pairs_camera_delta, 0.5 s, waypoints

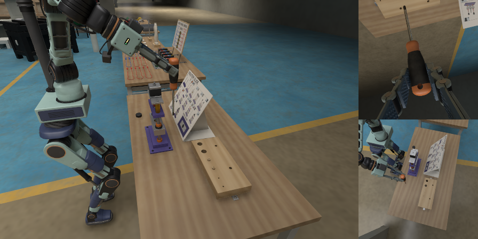R -31 -160 625, 75 40 52, -29 -51 81, 31. Base. Camera 699, 0 -85 -53

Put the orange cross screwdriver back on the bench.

position x=-4 y=+85 z=+16 rotation rx=-20.1 ry=-11.4 rz=-11.5 grip=-12 | base forward=+0 left=+0 turn_left=+0.0
